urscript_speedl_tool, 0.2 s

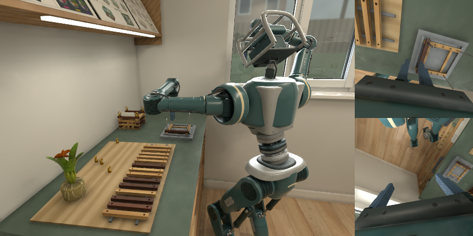R 448 93 1219, 0 100 0, -89 0 -46, 110. L -36 399 1123, -1 100 0, 17 0 99, 24. Base. Camera 550, -1 34 94, 100 2 0

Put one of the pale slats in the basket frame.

speedl(in_tool([0.000, 0.000, 0.000, 0.00, 0.00, 0.00]), a=5) # right
rq_move(0) # right
speedl(in_tool([0.082, -0.209, 0.064, -0.02, 0.01, -0.07]), a=5) # left
rq_move(199) # left
set_base([0.000, 0.000, 0.00])
